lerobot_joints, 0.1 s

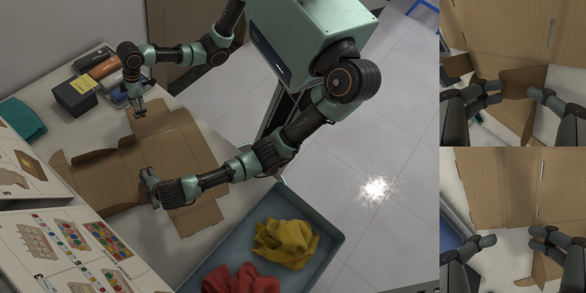R joints 10 2 98 13 -103 -88, 487 -207 80, 9 18 -98, -2 98 18, 46, tips 0 -32 130, 12 31 131, -12 31 130. L joints 18 -3 76 31 -84 -92, 552 85 54, 15 -55 -82, 9 83 -54, 35, tips 0 30 132, 12 -22 131, -12 -22 131. Torso joints 801. Base. Camera 642 524 1080, -32 -40 -86, -89 45 12
{"right_j1.pos": 9.9, "right_j2.pos": 2.2, "right_j3.pos": 98.5, "right_j4.pos": 13.1, "right_j5.pos": -102.9, "right_j6.pos": -87.7, "right_grip.pos": 36, "right_thumb_x.pos": 0.0, "right_thumb_y.pos": -32.3, "right_thumb_z.pos": 129.6, "right_index_x.pos": 11.5, "right_index_y.pos": 30.6, "right_index_z.pos": 130.9, "right_middle_x.pos": -11.5, "right_middle_y.pos": 31.1, "right_middle_z.pos": 130.4, "left_j1.pos": 17.9, "left_j2.pos": -3.1, "left_j3.pos": 76.1, "left_j4.pos": 30.6, "left_j5.pos": -84.1, "left_j6.pos": -92.4, "left_grip.pos": 28, "left_thumb_x.pos": 0.0, "left_thumb_y.pos": 30.4, "left_thumb_z.pos": 132.2, "left_index_x.pos": 11.5, "left_index_y.pos": -22.3, "left_index_z.pos": 130.5, "left_middle_x.pos": -11.5, "left_middle_y.pos": -22.0, "left_middle_z.pos": 130.6, "t1.pos": 801.0, "forward.pos": 0.0, "left.pos": 0.0, "turn_left.pos": 0.0}

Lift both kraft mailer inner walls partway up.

{"right_j1.pos": 3.3, "right_j2.pos": 5.9, "right_j3.pos": 101.3, "right_j4.pos": 14.4, "right_j5.pos": -99.8, "right_j6.pos": -87.6, "right_grip.pos": 37, "right_thumb_x.pos": 0.0, "right_thumb_y.pos": -32.1, "right_thumb_z.pos": 129.6, "right_index_x.pos": 11.5, "right_index_y.pos": 30.6, "right_index_z.pos": 130.8, "right_middle_x.pos": -11.5, "right_middle_y.pos": 31.2, "right_middle_z.pos": 130.3, "left_j1.pos": 17.6, "left_j2.pos": -1.0, "left_j3.pos": 79.0, "left_j4.pos": 30.4, "left_j5.pos": -86.4, "left_j6.pos": -91.3, "left_grip.pos": 38, "left_thumb_x.pos": 0.0, "left_thumb_y.pos": 33.4, "left_thumb_z.pos": 131.2, "left_index_x.pos": 11.5, "left_index_y.pos": -30.6, "left_index_z.pos": 130.5, "left_middle_x.pos": -11.5, "left_middle_y.pos": -31.3, "left_middle_z.pos": 130.6, "t1.pos": 801.1, "forward.pos": 0.0, "left.pos": 0.0, "turn_left.pos": 0.0}
